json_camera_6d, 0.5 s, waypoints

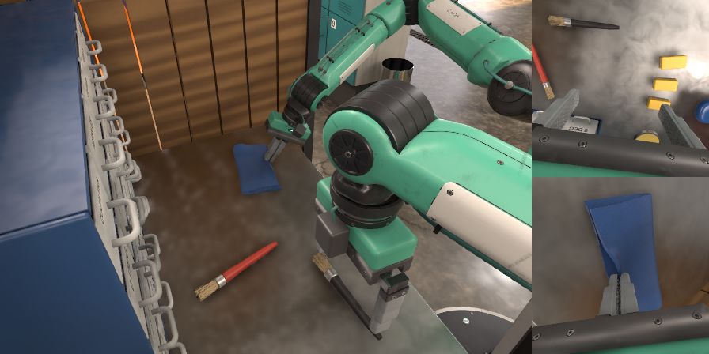R 12 -56 1053, -46 73 51, -87 -26 -41, 3. L 101 121 457, 3 76 65, 38 59 -71, 110. Camera 673, -3 -76 -65
{"right": {"position": [0.012, -0.056, 1.053], "rotation": [0.167, 0.634, -0.755, -0.871, -0.264, -0.414], "gripper": 0.003}, "left": {"position": [0.101, 0.121, 0.457], "rotation": [0.925, -0.268, 0.270, 0.379, 0.589, -0.714], "gripper": 0.110}}

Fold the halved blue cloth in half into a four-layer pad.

{"right": {"position": [0.020, -0.066, 1.045], "rotation": [0.162, 0.632, -0.758, -0.871, -0.269, -0.411], "gripper": 0.026}, "left": {"position": [0.100, 0.121, 0.457], "rotation": [0.925, -0.267, 0.271, 0.379, 0.590, -0.713], "gripper": 0.110}}
